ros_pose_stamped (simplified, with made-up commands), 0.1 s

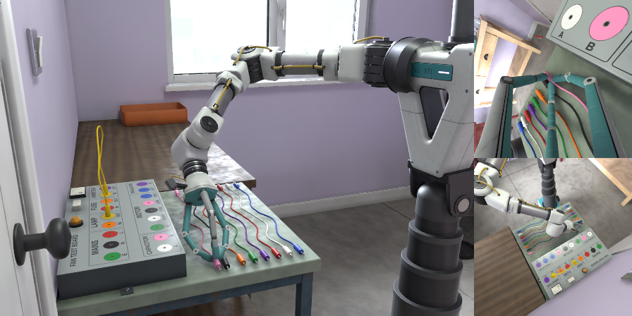R 558 -49 13, 1 76 -65, -1 -65 -76, 9, tips 0 -20 199, 6 0 196, -7 -1 196. Base. Camera 767 720 474, -31 -91 -29, -95 32 -1
pose: {position: {x: 0.5583, y: -0.0489, z: 0.0127}, orientation: {x: -0.907, y: 0.005, z: -0.005, w: 0.421}}
gripper: {position: 0.0095}
thumb: {thumb_x: 0.0000, thumb_y: -0.0196, thumb_z: 0.1993}
index: {index_x: 0.0065, index_y: -0.0005, index_z: 0.1957}
middle: {middle_x: -0.0073, middle_y: -0.0006, middle_z: 0.1958}
base: {forward: 0.0000, left: 0.0000, turn_left: 0.000}

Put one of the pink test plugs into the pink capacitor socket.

pose: {position: {x: 0.5593, y: -0.0484, z: 0.0447}, orientation: {x: -0.932, y: -0.030, z: -0.018, w: 0.360}}
gripper: {position: 0.0122}
index: {index_x: -0.0093, index_y: -0.0015, index_z: 0.1896}
middle: {middle_x: 0.0084, middle_y: -0.0014, middle_z: 0.1898}
